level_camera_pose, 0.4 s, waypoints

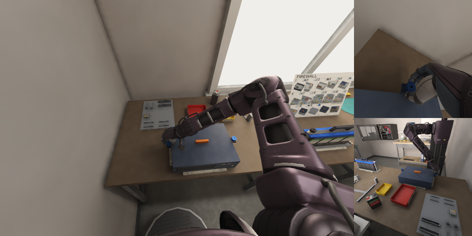R -42 564 328, 0 100 0, -92 0 38, 18, tips 12 24 104, 20 55 105, 5 54 105, -9 35 47, -18 35 43. Base. Head -12 48. Camera 666, 0 74 67, 100 0 0
R489641332500600500408500538018t500500500i500500500m500500500r500500500l500500500 B500500500 E500500

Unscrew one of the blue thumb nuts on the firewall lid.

R490641332500600499433501574026t500496500i500504500m500503500l501499501 B500499500 E501503
